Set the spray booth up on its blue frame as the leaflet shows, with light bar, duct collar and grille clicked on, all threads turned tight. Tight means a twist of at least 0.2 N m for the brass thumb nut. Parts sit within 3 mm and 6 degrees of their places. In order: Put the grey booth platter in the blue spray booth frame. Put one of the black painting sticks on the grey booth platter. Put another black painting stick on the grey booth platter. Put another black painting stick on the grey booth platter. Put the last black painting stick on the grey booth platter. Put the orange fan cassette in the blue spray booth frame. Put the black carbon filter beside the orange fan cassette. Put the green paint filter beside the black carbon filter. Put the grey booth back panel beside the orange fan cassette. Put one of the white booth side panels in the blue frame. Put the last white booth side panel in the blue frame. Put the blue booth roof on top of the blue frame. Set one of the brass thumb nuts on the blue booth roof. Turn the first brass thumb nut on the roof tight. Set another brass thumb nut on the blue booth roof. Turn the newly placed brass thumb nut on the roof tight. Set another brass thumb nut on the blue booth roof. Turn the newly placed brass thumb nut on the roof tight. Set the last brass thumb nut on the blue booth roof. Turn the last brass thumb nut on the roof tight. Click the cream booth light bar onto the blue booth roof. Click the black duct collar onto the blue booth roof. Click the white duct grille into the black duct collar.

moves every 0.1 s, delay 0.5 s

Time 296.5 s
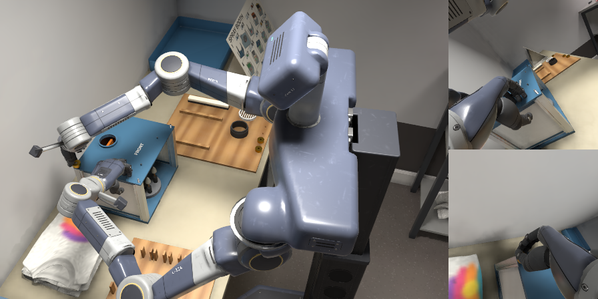C547 R385759485500600500451500587000t526548620i524556624m506562625r490543556l478542551e465692503 L424762469513591540471542414034t515478624i521429625m504428625r488428621l473427609e454737367

R501499500500500500500i499492497
hold
Ri499494498
R503500500t493506497i499495498
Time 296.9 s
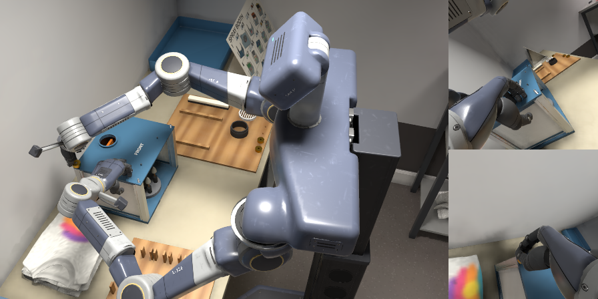C547 R385758485499600500451500587000t525547620i523555625m506561625r490543556l478542551e465692503 L425762469513591540471542414034t515478624i521429625m503429625r488428621l473427609e454737367

R501499500500500500500t493505497
Lm501505500
hold
Rt494505497i499495498
hold
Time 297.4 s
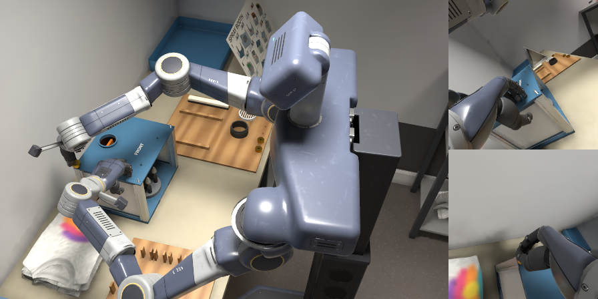C547 R385758485499600500451499587000t524546621i523555625m506560625r490543556l478542551e465692502 L425762469513591540471542414034t515478624i521429625m504429625r488428621l473427609e454737367

Rt494503498i499497499m500494498
Rt493492501i500505500m500501499r500498503l501499503 Lm500504501
Rt492480503i501515501m500509500r500498507l501497505
Rt492475504i501518502m500512501r500498506l501498507
Rt491475504i501512501 Lm500504500
Rt491478504r500500502l500500504
Rt497494501i500500499r500500502l500500502
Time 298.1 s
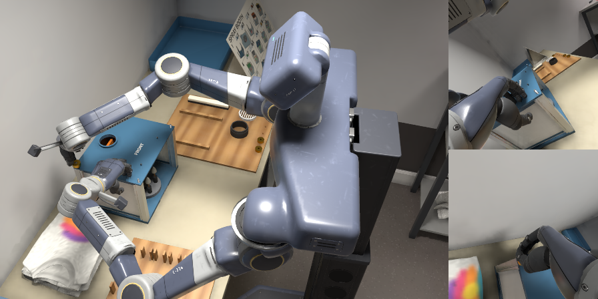C547 R384758485499600500452499587000t523545619i522556625m506559624r490543557l478542552e465692502 L424762469513591540471542414034t515478624i521429625m504429625r488428621l473427609e454737367

Rt501502500r500500502
R502501500500490499500t502506500i500499500r500500502
R506501499500470498500
R508500501500456499500i500499500e520495545
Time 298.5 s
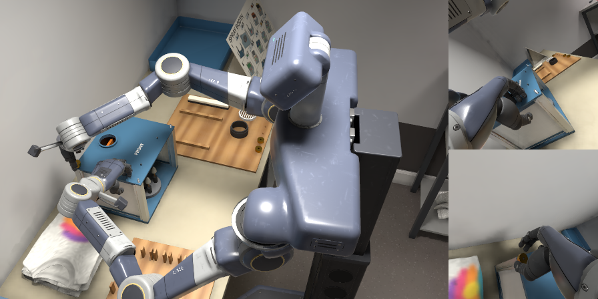C547 R385758485499600500451499587038t514518624i524573626m506570625r490541563l479539559e465692502 L424762468513591540471542414034t515478624i521429625m504429626r488428621l473427609e454737367

R506500501499451500500r500499501e524495544 Lm500505499
R503499500499459501500t500501500
R501499500500479501500
Lm500503500
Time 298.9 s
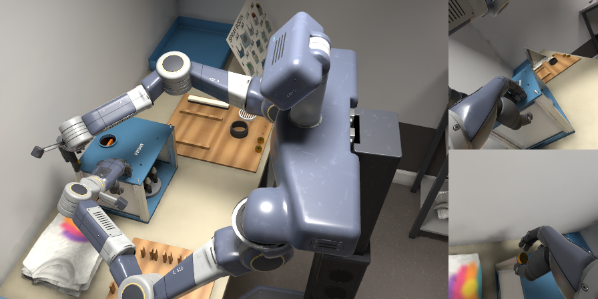C547 R385759484501600500434500575035t515521624i524572626m506571625r490541566l479539560e467691509 L424762468513591540471542414034t515478624i521429625m504428626r488428621l473427609e454737367

hold
Rt500507500i500494500m500492500
R501499500t500511500m500489500
Rt500510500i500493500m500495500
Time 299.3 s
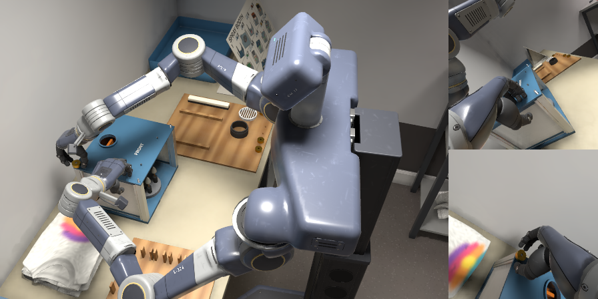C547 R387759485500600500404500529033t515522624i524571626m506571625r490540566l479539560e475691522 L425762469513591540471542414034t515478624i521429625m504430625r488428621l473427609e454737367

Rt500501500i500493499
Rt501515495i499492497m499491496r500501498l500500499
Rt504533485i498484493m499481491r500500497l500500497 Lm501503501
Rt505541479i497482492m499477488r500500497l501500497
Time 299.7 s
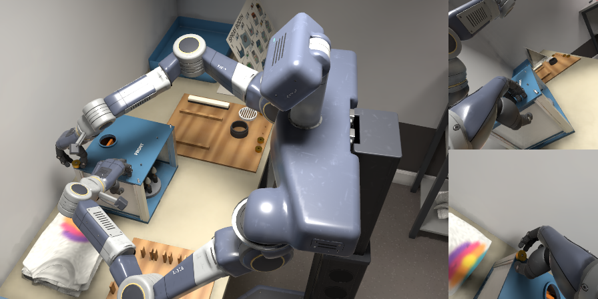C547 R387759485500600500404500529022t515528624i524567626m506564626r490540566l479539560e475691523 L425762469513591540471542414034t515478624i521429625m504429625r488428621l473427609e454737367

Rt504534484i497486495m499481491r500500497
R500499501500503500500t505537481i497485494m500479489r500500497l501501498
R500499501500510500500t505540478i497481492m503480490r500500497l501501498
R499499501500515500500t505541477i497480491m503479489r500500497l500500498
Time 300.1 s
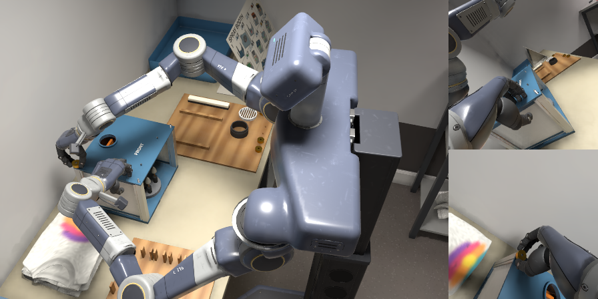C547 R387759484500600500404500529016t515531624i524560624m506563625r490540565l478539558e475691522 L424762469513591540471542414034t515478624i521429625m504429625r488428621l473427609e454737367

R499499501500517500500t505538479m505483491r500500497l500500498
R499499501500518500500t505535482i495484493m505485492l500500498
R499499501501518500500t505531485i494487494m506486493r500501498l500501498e490499483
R499499501501517500500t506529487i495488495m506486493r500501498l500501498
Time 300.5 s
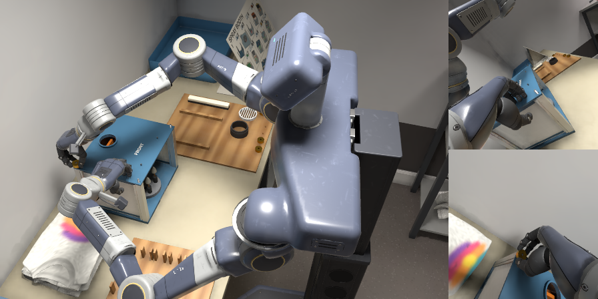C547 R387759484500600500406500535011t515533623i525561624m500559623r490540561l479540555e475691521 L424762469513591540471542414034t515478624i521429625m504429625r488428621l473427609e454737367

R499499501500517500500t507527489i496489496m503486494
R500499501500518500500t509526489i496490496m500486494r500501499l500501499 Lm500504500
R501499501500518500500t510526490
R501499501500517500500t512525491r499501499e492500481
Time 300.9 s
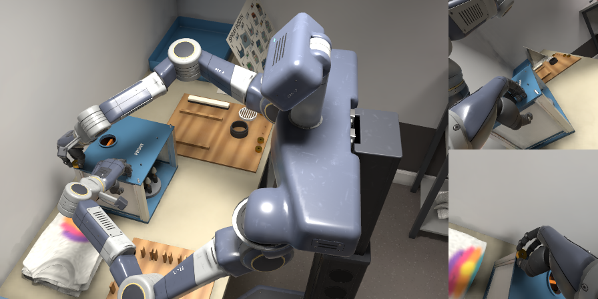C547 R387759484501600500418501558012t511533623i525559624m502561624r490540558l479540553e471691516 L424762468513591540471542414034t515478624i521429625m504428626r488428621l473427609e454736367

R501499501500517500500t514526490m500484493r499501499
R501499500500514500500t514529488i498488495r499502499
R501499499500507500500t515530487i498487495
R501499499t516532486i498486495m498483492
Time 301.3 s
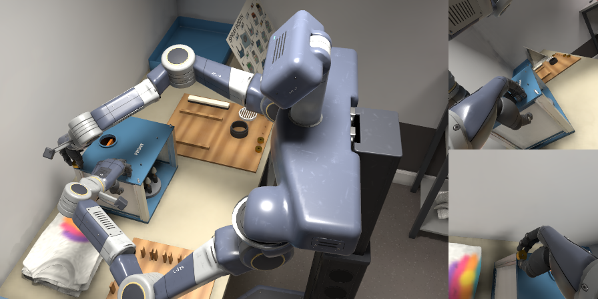C547 R387759484500600500436500577014t507532623i524560624m506564625r490541557l478542551e468692509 L424762468513591540471542414034t515478624i521429625m504428626r488428621l473427609e455736367

R501499499500501500500t517533485
Rt518533485 Lm500503500
Rt518532485i497485494
hold
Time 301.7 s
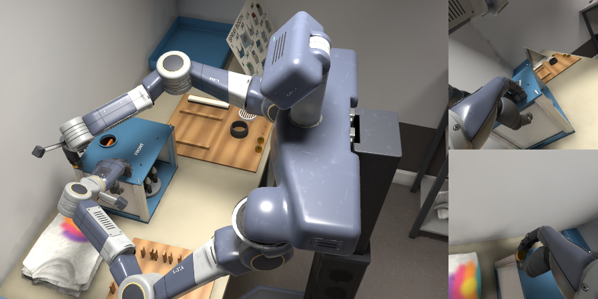C547 R387759485500600500451500587014t507532623i523560624m507563625r490543556l478542551e465692504 L424762469513591540471542414034t515478624i521429625m504429625r488428621l473427609e454736367

R500500500500500500500t517531486m501487493 Lm500503500
hold
hold
Rt518531486i496483493m500488495 Lm500503500
